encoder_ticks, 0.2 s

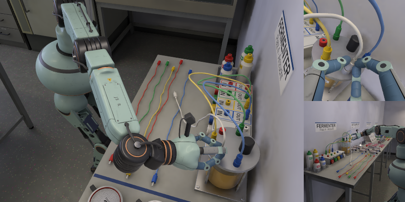R joints 48 78 25 -100 -78 170, 655 -409 204, 80 51 -32, 52 -85 -6, 5, tips 0 -16 146, 7 4 142, -3 7 142. Torso joints 289. Base. Camera 602 -827 756, -23 69 -69, 95 31 -1
2598,2931,2327,906,1164,3979,5,0,-16,146,7,4,142,-3,7,142,289,0,0,2048

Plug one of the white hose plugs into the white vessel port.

2598,2932,2325,905,1164,3980,15,0,-21,146,17,10,146,-16,11,145,289,0,0,2048
